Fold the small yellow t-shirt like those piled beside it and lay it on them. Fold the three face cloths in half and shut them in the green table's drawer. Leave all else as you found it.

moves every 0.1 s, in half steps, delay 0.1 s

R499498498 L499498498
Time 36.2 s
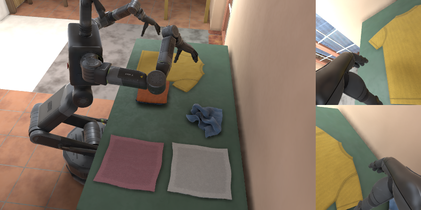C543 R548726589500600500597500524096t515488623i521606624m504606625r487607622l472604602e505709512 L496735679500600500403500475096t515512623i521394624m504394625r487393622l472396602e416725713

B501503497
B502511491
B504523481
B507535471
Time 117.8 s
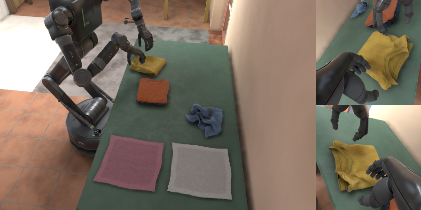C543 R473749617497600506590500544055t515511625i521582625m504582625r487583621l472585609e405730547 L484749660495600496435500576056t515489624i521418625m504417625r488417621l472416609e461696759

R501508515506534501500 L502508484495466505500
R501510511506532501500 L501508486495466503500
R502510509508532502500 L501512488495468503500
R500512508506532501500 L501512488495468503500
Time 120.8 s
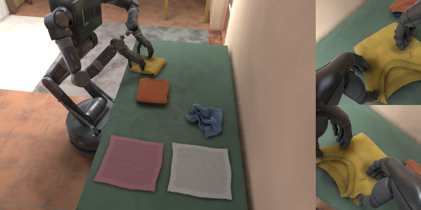C543 R473763622500599516600500499055t515511625i521582625m504582625r487583621l472585609e398742560 L485763654494599485408500538056t515489624i521418625m504417625r488417621l472416609e459714750

R500508498 L499506498
Rm501501501 L499506498m500501501
L499508498
R498506500 L499506498
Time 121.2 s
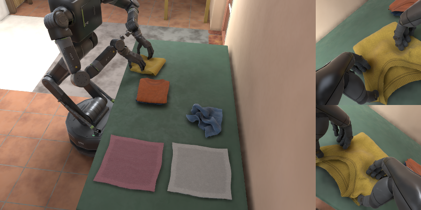C543 R474764622501599516600499499055t515511625i521582625m504581625r487583621l472585609e397742560 L485764654495599485408501538056t515489624i521418625m504418625r488417621l472416609e459715750

Rm500502501r501500500 Lt500499501
L499506498i500499500
hold
R500508500i500501500m500502501
hold
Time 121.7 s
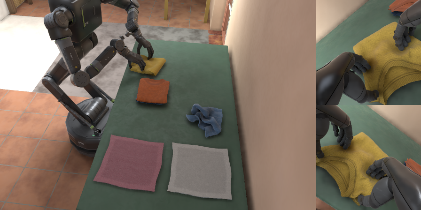C543 R474764622501599515600499499055t515511625i521582625m504582625r488583621l472585609e397742560 L485764654495599485408501538056t515489625i521418625m504418625r488417621l472416609e459715750

Rm500503501 Lm501500500
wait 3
R498508500500500498500 Lm500500501
R498510500501500494500 L499508498500498500500t500500499
R496510499500500492500
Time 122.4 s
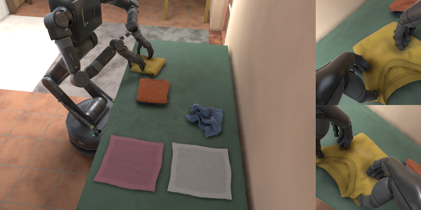C543 R474764622504599516600496499056t515511625i521582625m504582625r488583621l472585609e396743560 L485764654496599485407502538056t515489625i521418625m504418625r488417621l472416609e459715749

R498508500499500494500m500504501 L498506500500500500500
Lt501500500
R500508498 L500508498m500500501
R500508498501500502500
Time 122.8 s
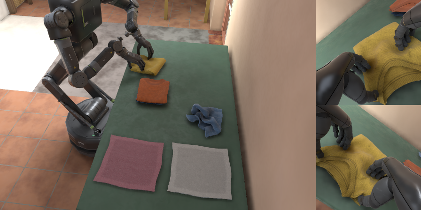C543 R473764623508599515600492499056t515511625i521583625m504582625r488583621l472585609e394743560 L485764654497599485407503538056t515489624i521418625m504418625r488417621l472416609e458715750

hold
hold
Rm500502501 Lt501499501m500500501
R500508498500500500500t500505500i500495500m500496501r499495500l500495500 Lt500494500i500505500m500505500r500505500l500504500
R500510498501502496500m500495500 L499508498500500500500
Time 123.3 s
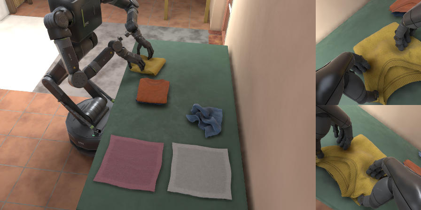C543 R474764622509598515600491498055t515512625i521582625m504581625r488582621l472583609e394743560 L485764654497599485407503538055t515489624i521419625m504419625r488418621l472416609e458715750

R500510498501502496500i500495500m500495500r500495500 L500508498499498498500t500495500i500505500m500505500r500505500l500504500
Rt500504500i500495500m500495500r500495500l500496500 Lt500495500i500505500m500505500r500505500l500504500
R500510498i500495500m500495500r500495500l500495500 Li500505500m500505500l500504500
R502508499t500504500i500495500m500495500r500495500 L502508499i500505500r500505500l500504500
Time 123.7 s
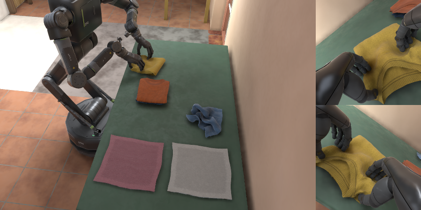C543 R474764623511598516599489498046t516515625i521576625m504577625r487576622l472577609e393744560 L485764653498599484407504537046t515485624i521425625m504424625r488425621l472422609e458716750

Rt499505500i500495500m500495500r500495500l500495500 Lt500495500i500505500m500505500r500504500l500504500
R502510499t499505500i500495500m500495500r500495500l500495500 L504508499i500505500r500504500l500504500
R502510499t499505500i500494500r500495500l500495500 L504508499t500495500i500505500m500504500r500504500l500505500
R502508499t500505500i500494500m500496501r500495500l500495500 Lt500495500i500505500m500504500r500504500l500505500
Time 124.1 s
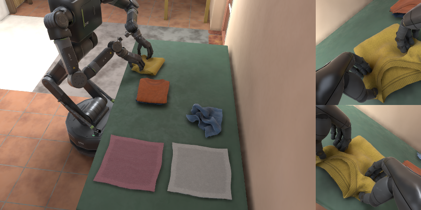C543 R474764623511598516599489498038t515519625i521572626m504572625r487571622l472571609e393744560 L486764653498599484407504537039t515483624i521430625m504427625r488430621l472427609e458716750

Rt500506500i500494500m500496501r500495500l500495500 L502506499t500495500i500505500m500504500r500504500l500505500
R500510498t500506500i500493500m500496501r500495500l500495500 L502506499t500494500i500506500m500504501r500504500l500505500
R500510498t499506500i500493500m500495500r500494500l500495500 L504508499t500494500i500506500m500504501r500504500l500505500
R500510498500500502500t499506499i500492499m500495500r500494500l500494500 Lt500494500i500506500m500505500r500504500l500505500
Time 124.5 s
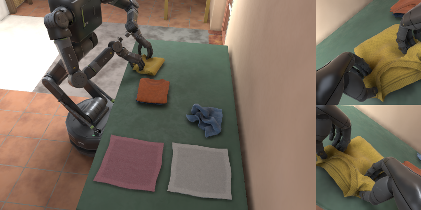C543 R475764623512598516599489498029t516524625i521567626m504569625r487567622l472566609e393744560 L486764653498599484407504537033t515481625i521435626m504430625r488434621l472433609e458716749

R500510498t499507499i500492499m500495500r500494499l500494500 L502508499t500493500i500507500m500506500r500504500l500506500
R500510498i500492499m500495500r500493499l501494500 L502508499t500493500i500508500r500504500l500506500
Rt500505500m500496500l501494500 L502508499t500492499i500508499m500505500r500504500l500506500
R500510498t500504500i500493499m500496500r500495500l500494500 L502508499t499497499i500510499m500506500r500504500l500506500
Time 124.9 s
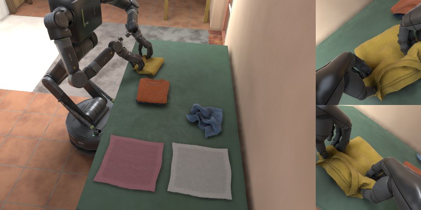C543 R476764623512598515599488498017t515529624i522560626m504562625r487560622l473557609e394744560 L487764653498599483407504537024t516477625i522441627m504435626r488440621l472441609e458716749

Rt500505500i499493499m500496500r500495500l500495500 Li499510498r500504500l500506500
R500510498t500506500i499493500m500496501r500494500l500494500 L502508499i499510498m500506500r500504500l501506500
Rt500507499i499499499m500496500r500494499l500495500 Li499505499m500506500r500504500l501506500
Rt500503499i500499499m500495500r500493499 Lm500506500r500504500
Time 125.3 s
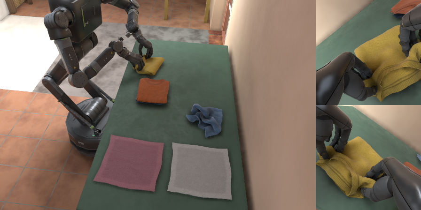C543 R476764623512598516599488498012t515531625i521557627m504559625r487556622l472550610e394744560 L487764652498599483407505537021t515479625i521446627m504440626r488445621l472448610e459716749

Rm500495500r501493499 Lt501485497i499510496m500503498r500507500l500501500
Rt500505499i500496499m499500500r501497499l500503500 Lt503467490i498519492m500508496l500500499
Rt502524493i499487496m500496498l500504500 Lt505453480i497527487m500512494
Rt504540482i498479491m501492496 Lt506455477i496527485m500512494r500502500l500501500
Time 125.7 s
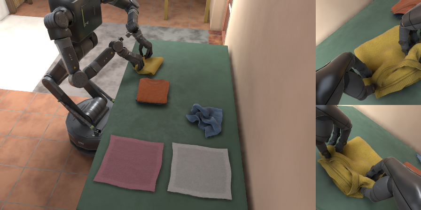C543 R476764623512598515599488498011t516531625i521557626m504557625r487552622l472550609e394744560 L487764653498599484407504537009t515471623i522449626m504444624r488451622l473450609e459716749

R497510497t506547472i498473486m501488494 Lt505458478i495529484m501511495r500502500
Rr500497500 Lt506457477m501511495
Ri492475487l500499500 Lt506457477m501512495
Ri496473486
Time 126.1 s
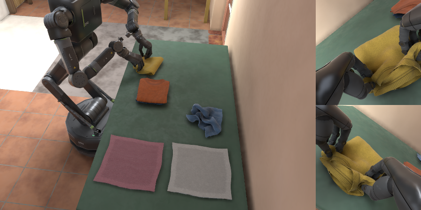C543 R476764623512598516599488498004t516537624i522556626m504557624r487554623l472553609e394744560 L487764653498599483407504537005t515468623i522449626m505447624r488453621l473451609e459716749

Ri497472486m501487494r501492496 Lt506456476m500512494
Rt506544473r502491496 Lm500513494
hold
Rr501494497l501499500 Lm503512495
Lt507455476
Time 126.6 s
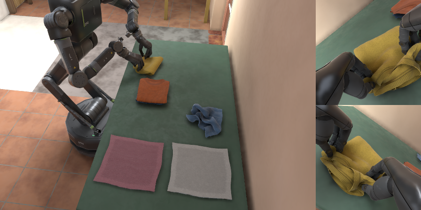C543 R476764623512598516599488498004t516537624i521557626m505556624r488550621l472552609e394744560 L487764652498599483407504537004t515468623i521449626m501449624r488453621l473451609e459716749

hold
Rr501495498
Lm502513493
Lt506455475
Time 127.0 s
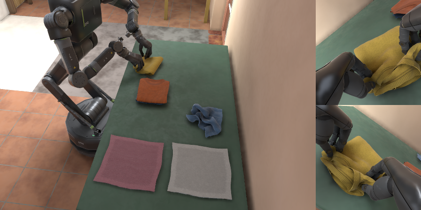C543 R476764623512598516599488498004t516537624i521557626m505556624r487550621l473551609e394744560 L487764653498599484407504537004t515468624i522449626m504448625r488453621l473451609e459716749

hold
Lm496513494
R501508496
R501500494 L502498499
R504490493 L505488497
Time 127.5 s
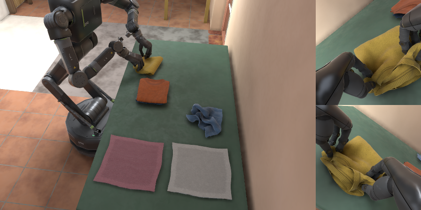C543 R476764623512598516599488498004t516537624i521557626m505556624r487550621l473551609e394744560 L487764653498599484407504537004t516468624i522449626m509448625r488453621l473451609e459716749

R506482493 L507480496
R507474496 L510474494
R514468493 L514468493
R519464490r501495498 L519464490
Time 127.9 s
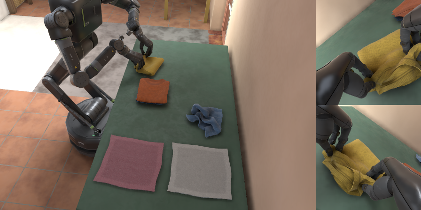C543 R478759622511598515599489498004t516537624i521557626m505556624r488549621l473551609e397743560 L489759652498599484407504537004t516468624i522449626m509448625r488453621l473451609e461715748

R524462487 L523462489
R524462487 L524462487
R524462487 L523462489
R521464491 L521464489
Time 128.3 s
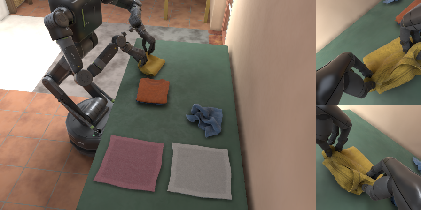C543 R483752620511598515599489498004t516537624i521557626m505556624r488548621l473551609e403740560 L494751650498599484407504537004t516468624i522449626m509448625r488453621l473451609e465713746

R514476493 L512478493
L503490497
hold
hold
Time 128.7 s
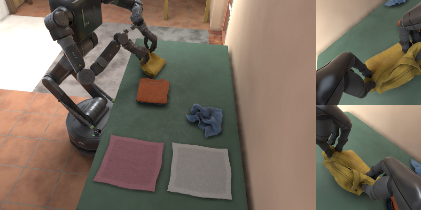C543 R485749619511598515599489498004t516537624i521557626m505556624r488548621l473551609e406739560 L496749649498599484407504537004t516468624i522449626m509448625r488453621l473451609e466713745

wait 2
R508482494 L510480494
R519464490 L521462489500502500500
R526452488500500498500 L528452486
R526454488e534474494 L526454486
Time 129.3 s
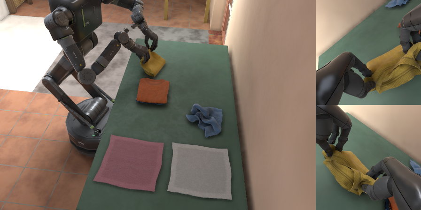C543 R487745618511598515599489498004t516538624i521557626m505556624r488548621l473551609e410736560 L498744648498599484407504537004t516468624i522449626m509448625r488453621l473451609e469711743

R526452488 L526452486
R526450488 L524452487
R517452490 L517454490
R510452494 L510452492e521478489
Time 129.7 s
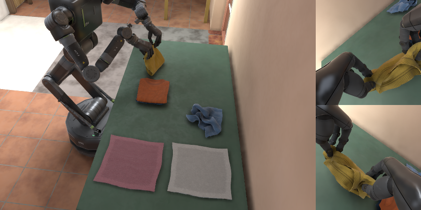C543 R493735616512598516599489498004t516538624i521557626m505556624r488548621l473551609e417731560 L504735646497599484407504538004t516468624i522449626m509448625r488453621l473451609e473709739

R507452496e530468489 L507450496
R507452496e532458479 L507452496
R506452493e530460480 L507452496
R505452495e527468492 L506452493
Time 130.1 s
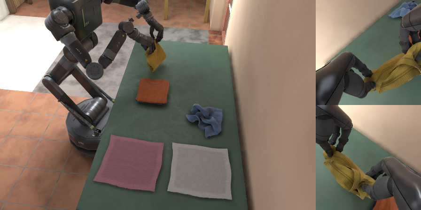C543 R495726615512598515599488498004t516538624i521557626m505556624r488548621l473551609e423724557 L506726645498599484407504537004t516468624i522449626m509448625r488453621l473451609e477704736

R505452495e528464488 L505450495
R505454495e525458481 L505454495
R503470497e516470483 L503470497
R500486498
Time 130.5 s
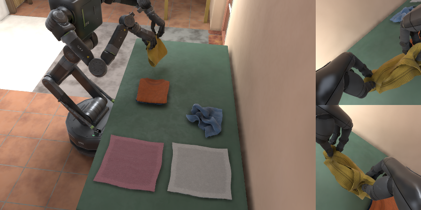C543 R496717614512598516599488498004t516538624i521557626m505556624r488548621l473551609e428717554 L508717644498599484407504538004t516468624i522449626m509448625r488453621l473451609e480701734

hold
hold
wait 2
R496498499 L496498499
R494498499
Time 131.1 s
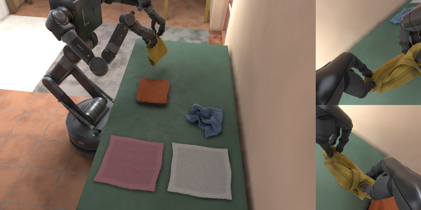C543 R496716614512598516599489498004t516538624i521557626m505556624r488548621l473551609e428717554 L508716644497599484407504538004t516468624i522449626m509448625r488453621l473451609e480701734

hold
hold
hold
B502497497
B509488488
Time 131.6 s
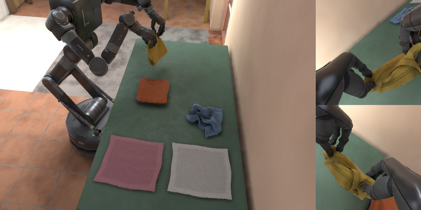C543 R496717614512598516599489498004t516538624i521557626m505556624r488548621l473551609e428717554 L508716644498599484407504538004t516468624i522449626m509448625r488453621l473451609e480701734

B519475476
L499498487 B528463467
B532456461
B533455460
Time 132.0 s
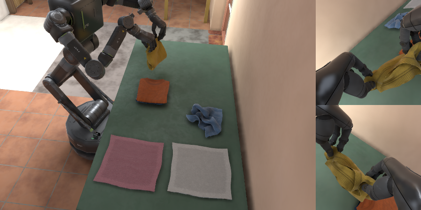C543 R496716593513598514599488490004t516538624i521557626m505556624r488548621l473551609e422717533 L510716622497599484410504544004t516468624i522449626m509448625r488453621l473451609e492701707

B529460463
B522470472
B512484485
hold
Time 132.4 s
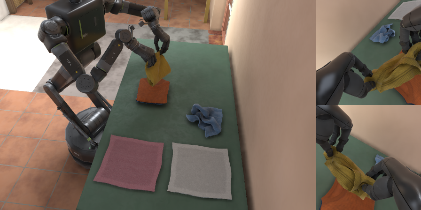C543 R495717562514598514597489481004t516538624i521557626m505556625r488548621l473551609e417717515 L511716589495599485415503553004t516468624i522449626m509448625r488453621l473451609e500701684

hold
hold
hold
hold
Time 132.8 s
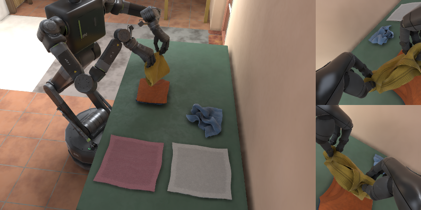C543 R495716565514598513597488481004t516538624i521557626m505556625r488548621l473551609e418717516 L511716592495599484415504553004t516468624i522449626m509448625r488453621l473451609e500701684

hold
hold
hold
hold
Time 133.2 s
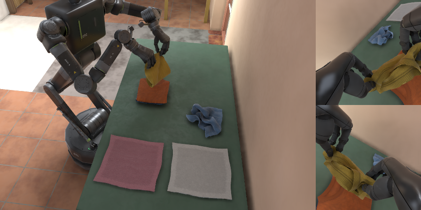C543 R495717563514598514597489481004t516538624i521557626m505556625r488548621l473551609e417717516 L512716590495599485415504553004t516467624i522449626m509448625r488453621l473451609e500701683

hold
hold
hold
hold
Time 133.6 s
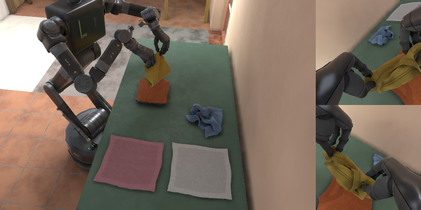C543 R495717563514598513597489481004t516538624i521557626m505556625r488548621l473551609e418717516 L512716591495599485415504553004t516467624i522449626m509448625r488453621l473451609e500701684

hold
hold
hold
hold
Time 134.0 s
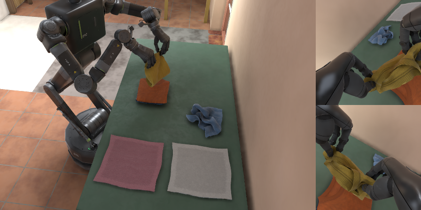C543 R495716563514598513597489481004t516538624i521557626m505556625r488548621l473551609e418717516 L512716591495599485415504553004t516467624i522449626m509448625r488453621l473451609e500701684

hold
hold
hold
hold
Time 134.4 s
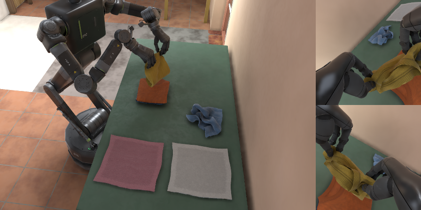C543 R495717563514598513597489481004t516538624i521557626m505556625r488548621l473551609e418717516 L512716591495599485415504553004t516467624i522449626m509448625r488453621l473451609e500701684

hold
hold
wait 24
R493498496500508500500 L500498492500508500500
R489498493500516500500 L504498483500516500500
